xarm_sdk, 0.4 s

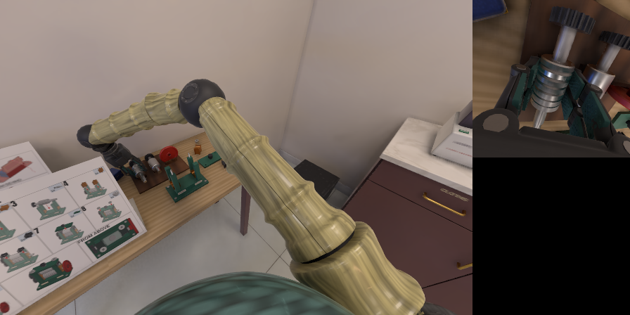R 762 320 824, 14 -26 -95, 46 -83 30, 42. Camera 134 -18 1359, 74 -17 -65, -23 -97 0
arm.set_servo_cartesian([762.5, 320.4, 823.6, 162.6, 0.1, 29.0])
arm.set_gripper_position(318)

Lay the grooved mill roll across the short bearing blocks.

arm.set_servo_cartesian([758.7, 313.6, 883.5, 162.1, -0.3, 37.3])
arm.set_gripper_position(241)
